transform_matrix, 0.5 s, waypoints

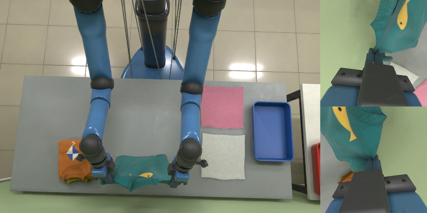R 734 -138 405, 61 19 -77, 79 -8 61, 4. L 736 123 425, 61 -20 -77, -79 -6 -61, 6. Base. Camera 600 58 1452, -17 0 -99, -3 100 1
right matrix: -0.056 0.787 0.614 0.734 0.978 -0.080 0.193 -0.138 0.201 0.611 -0.765 0.405; gripper: 0.004
left matrix: -0.075 -0.788 0.611 0.736 -0.978 -0.060 -0.198 0.123 0.193 -0.613 -0.767 0.425; gripper: 0.006
base: 0.000 0.000 0.000

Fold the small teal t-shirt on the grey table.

right matrix: -0.057 0.787 0.614 0.737 0.978 -0.080 0.193 -0.138 0.201 0.611 -0.765 0.404; gripper: 0.000
left matrix: -0.074 -0.790 0.609 0.739 -0.978 -0.061 -0.198 0.123 0.193 -0.610 -0.768 0.425; gripper: 0.004
